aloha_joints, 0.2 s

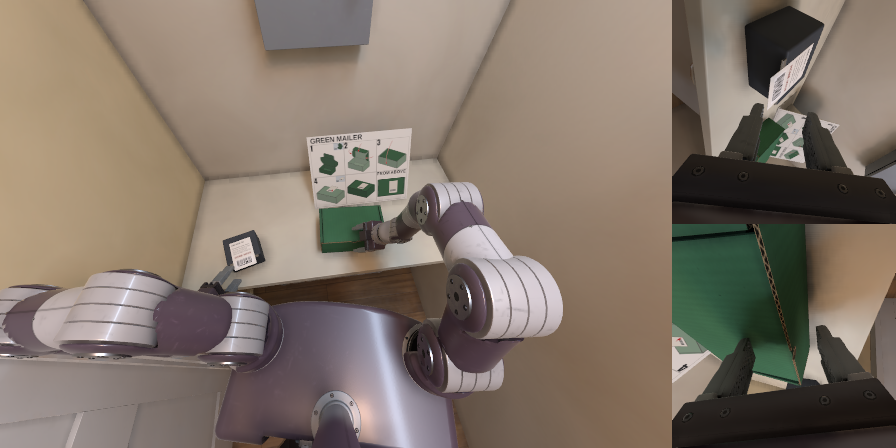R joints -8 19 72 73 -80 -29 -13, 436 -30 932, 26 52 -82, -91 -15 -39, 71. L joints 96 38 54 110 -90 -62 -97, 240 362 975, 90 -7 -43, 43 25 86, 46. Torso joints 827. Base. Camera 10 8 1689, 54 5 -84, 10 -100 0
[1.682, 0.660, 0.939, 1.913, -1.579, -1.089, -1.694, 0.49, -0.134, 0.328, 1.251, 1.273, -1.399, -0.505, -0.222, 0.75, 0.827, 0.000, 0.000, 0.000]

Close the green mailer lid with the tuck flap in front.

[1.620, 0.695, 0.946, 1.870, -1.525, -1.108, -1.692, 0.50, -0.135, 0.309, 1.194, 1.334, -1.455, -0.500, -0.160, 0.75, 0.826, 0.000, 0.000, 0.000]
